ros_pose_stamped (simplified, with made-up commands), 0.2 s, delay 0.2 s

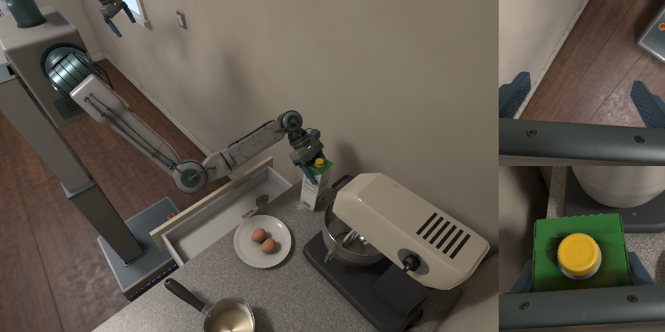R 565 -748 327, 7 -71 -70, -100 -10 0, 66. L 420 388 540, 26 -9 -96, -86 -47 -19, 110. Camera 13 -1096 1053, 40 55 -74, 78 -63 -4
right_pose: {position: {x: 0.5646, y: -0.7479, z: 0.3267}, orientation: {x: 0.684, y: -0.620, z: 0.287, w: 0.257}}
right_gripper: {position: 0.0661}
left_pose: {position: {x: 0.4200, y: 0.3880, z: 0.5401}, orientation: {x: -0.848, y: 0.512, z: -0.136, w: 0.032}}
left_gripper: {position: 0.1100}

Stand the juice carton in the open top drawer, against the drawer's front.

right_pose: {position: {x: 0.5507, y: -0.7258, z: 0.3562}, orientation: {x: 0.688, y: -0.617, z: 0.285, w: 0.256}}
right_gripper: {position: 0.0634}
left_pose: {position: {x: 0.4202, y: 0.3871, z: 0.5402}, orientation: {x: -0.848, y: 0.512, z: -0.136, w: 0.032}}
